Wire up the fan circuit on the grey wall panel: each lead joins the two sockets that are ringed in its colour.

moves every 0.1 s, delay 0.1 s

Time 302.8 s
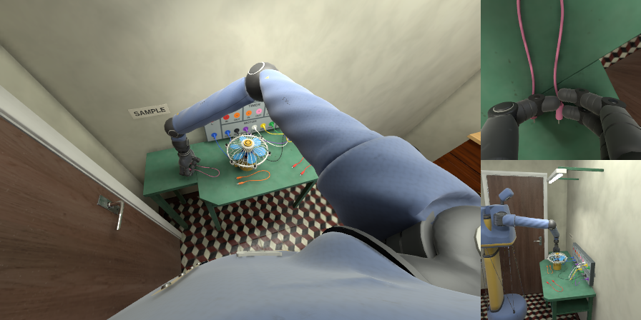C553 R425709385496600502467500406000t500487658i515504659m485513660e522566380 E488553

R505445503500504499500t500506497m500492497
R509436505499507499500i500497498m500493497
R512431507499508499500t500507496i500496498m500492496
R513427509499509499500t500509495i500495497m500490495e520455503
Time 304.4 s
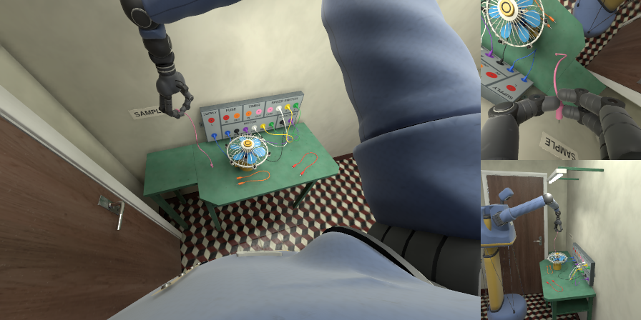C553 R437606394496600503439500421000t500487659i515504659m485512661e545492374 E488553

Rt500506497i500497498m500492497
hold
hold
Rt500507496
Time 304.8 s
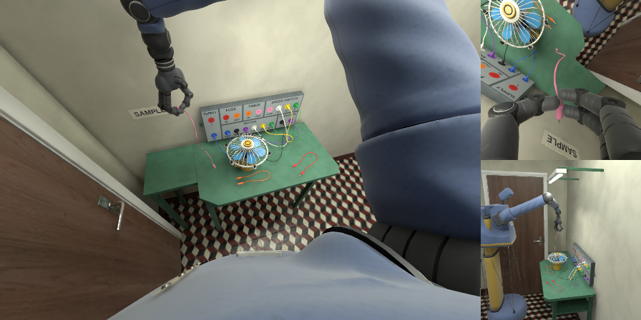C553 R437605393496600503438500421000t500487659i515504660m485513661e545492373 E488553

hold
R498498497
hold
hold
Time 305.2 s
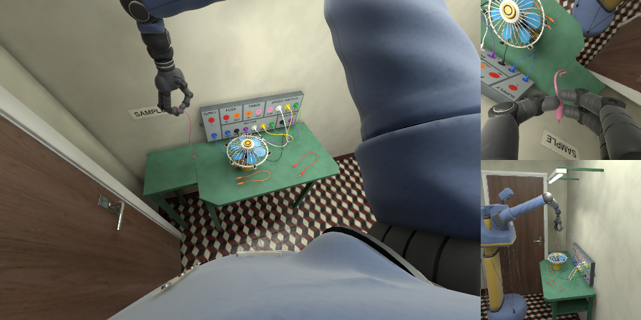C553 R436605393496600503438500421000t500487659i515504660m485513661e545492373 E488553

hold
R503496495e501491496
R508493490e504482492
R513493485i500496498e510485494
